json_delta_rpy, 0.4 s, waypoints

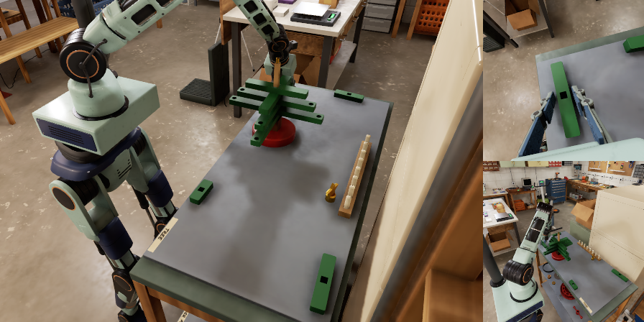R 383 544 37, -1 47 -88, 100 2 0, 41. Base. Camera 745 -622 707, -32 70 -64, 91 41 -1

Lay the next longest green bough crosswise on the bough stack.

{"arm": {"position": {"x": 1.0, "y": 0.4, "z": 0.0}, "grip": 0.15}, "base": {"forward": -0.1, "left": -0.1, "turn_left": 0.0}}
